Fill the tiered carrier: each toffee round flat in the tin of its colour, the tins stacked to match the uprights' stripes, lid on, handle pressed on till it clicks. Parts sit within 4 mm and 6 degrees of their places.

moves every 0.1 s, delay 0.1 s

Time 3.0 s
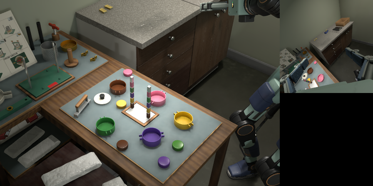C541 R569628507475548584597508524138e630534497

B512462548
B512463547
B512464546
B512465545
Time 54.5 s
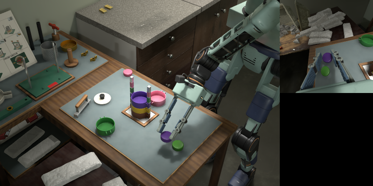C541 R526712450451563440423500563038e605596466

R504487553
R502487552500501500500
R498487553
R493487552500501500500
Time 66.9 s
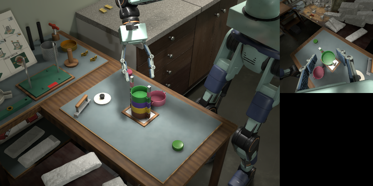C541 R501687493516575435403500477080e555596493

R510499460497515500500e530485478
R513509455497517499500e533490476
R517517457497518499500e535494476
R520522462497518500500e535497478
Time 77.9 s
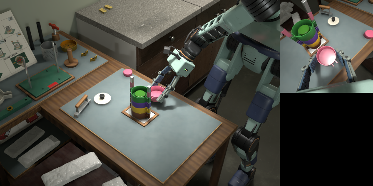C541 R520723511443580480467500594070e586603470

R482462508500484500500
R481465508499482500500
R481467509499482500500
R481469509500482500500
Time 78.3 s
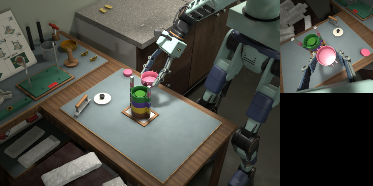C541 R511705514451580466443500582070e577592477

R482471509500483500500
R482473508500483500500
R483475506500482500500
R485476503499482501500e482497516
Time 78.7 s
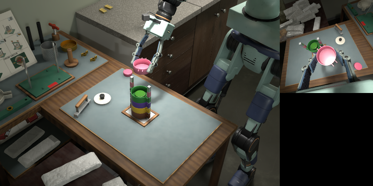C541 R503692518462580454423500564070e568587486

R487479501499483501500
R489482499500483500500
R490484496500483500500
R493487493500482500500
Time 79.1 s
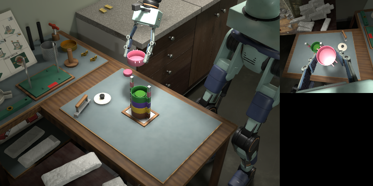C541 R498683518476580445409500541070e561585493

R495491490500482500500
R497494486499483500500
R500497482499483501500e496507501
R503501478500483501500e499510496
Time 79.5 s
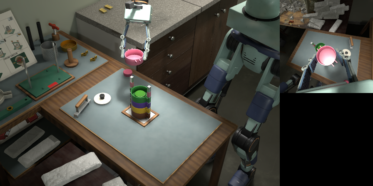C541 R496680513492580440401501515070e557586497

R505505474500483500500
R507508470500483500500
R509510470499484500500
R509510473499485500500
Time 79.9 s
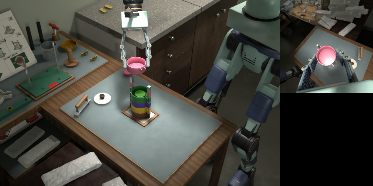C541 R498682501508580440401500488070e557590494

R507508479500488500500
R504505486500493501500
R502502492500496500500
R501501496500498500500
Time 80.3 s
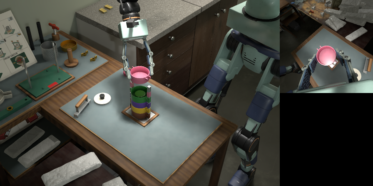C541 R501685493516580442404500474070e558592492

R500501498500499500500
hold
hold
R501506500e499507498
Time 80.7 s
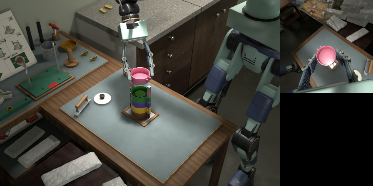C541 R501686492517580442404500472070e558593492

R501514500
R500519499
R499520500
R500521501
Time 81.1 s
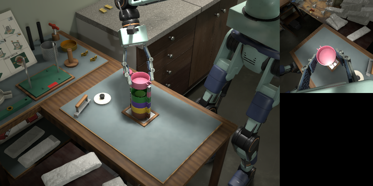C541 R501692492518579442404500471070e557596491

R500520501
R500516500
R500511500500500500510
R500506500
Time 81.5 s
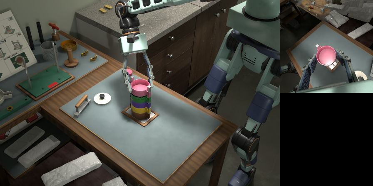C541 R501700492518579442404500472070e555601492

hold
R500500500
hold
hold
R498496506
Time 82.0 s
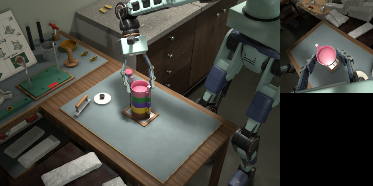C541 R502701492518579442404500472080e555602492

R496492514
R493488524500502500500e491497511
R492487531499504500500e489498514
R492492534498509500500
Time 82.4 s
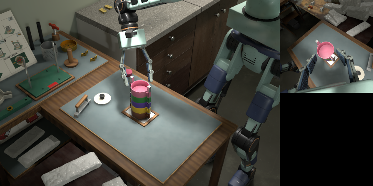C541 R499697500516579441404500474080e553601495

R493499532498513499495
R494504529498516499500
R495507527497518500491
R496508525497519500500
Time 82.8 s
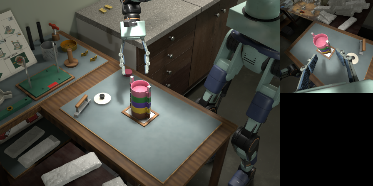C541 R496697513504577437400500494073e548600502

R496509524498519500496e494503508
R496510522498518500500
R497511521498518500497
R497512522498519501500
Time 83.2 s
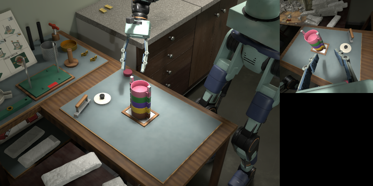C541 R495700523488575435402501519066e545601506

R497512520498518501495
R497512520498518501500
R497512520497519501500
R498512520498518502500
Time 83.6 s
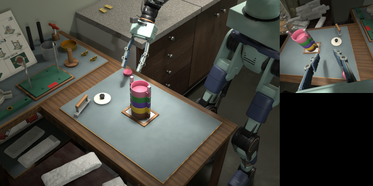C541 R493706533466572439413501549058e542601510

R498512520498518502494
R497512519498519501500
R497513520498519501500
R498513520499518502500e498508500
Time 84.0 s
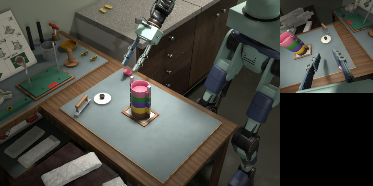C541 R492711541450569447428501570052e540603514

R498512520499518502500e498508501
R498512519499519502500
R498512520499518503500
R498511518500516502500
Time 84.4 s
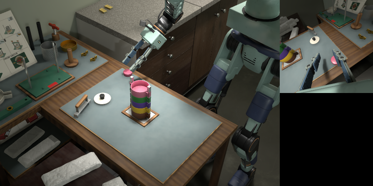C541 R491717551434566464454501589052e539606515

R498509515500514502500
R499506510500510501500
R500503505500505501500
R499501503500503500500
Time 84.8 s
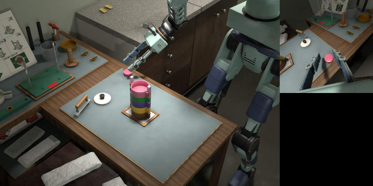C541 R491721556427564477470500595052e538608515

hold
hold
hold
hold
R499507499
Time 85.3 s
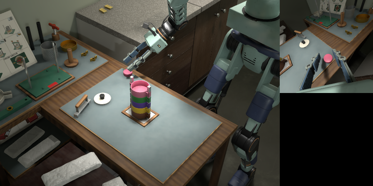C541 R490721557426564478472500596052e538608515

R498514499
R497515499500500501500
R498512500
R499507500
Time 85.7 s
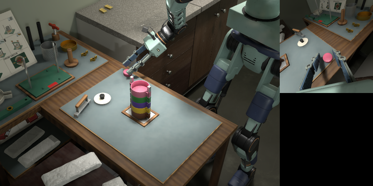C541 R489726556426564478472500596052e538612516

R500503500
hold
hold
R499500500500500500484
hold
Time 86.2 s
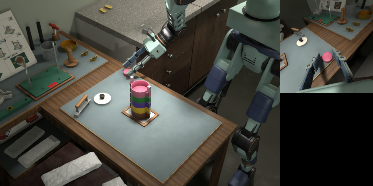C541 R489727556426564478472500596052e538614516

R500500500
hold
hold
hold
R500493500
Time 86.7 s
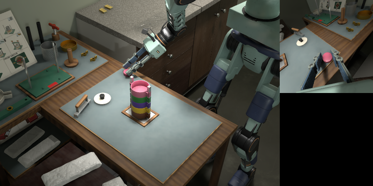C541 R489727556426564478472500596038e538614516

R501484499
R503472494500498500500
R505462487500496500500e509465492
R510459477500493500500
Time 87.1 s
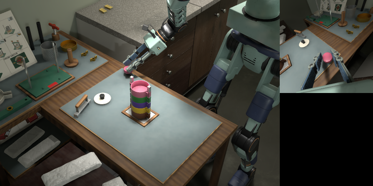C541 R490720555426564477471500596038e539608514

R513461469500490500500
R516466461500488500500
R518470458500487500500
R519474456499487500500
